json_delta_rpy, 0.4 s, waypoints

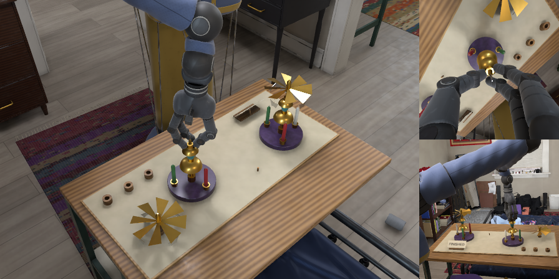R 791 -226 987, -4 -8 -100, -54 -84 9, 4, tips 0 -16 175, 15 17 178, -15 3 176. Base. Camera 1609 -456 1800, -68 24 -69, 33 95 0

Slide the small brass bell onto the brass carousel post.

{"arm": {"position": {"x": -0.2, "y": 0.0, "z": -0.7}, "rotation": {"roll": 0.0, "pitch": -0.1, "yaw": 0.0}, "grip": 0.00, "thumb": {"thumb_x": 0.0, "thumb_y": 1.5, "thumb_z": 0.0}, "index": {"index_x": 0.0, "index_y": -2.5, "index_z": -0.5}, "middle": {"middle_x": 0.0, "middle_y": -0.1, "middle_z": 0.0}}}
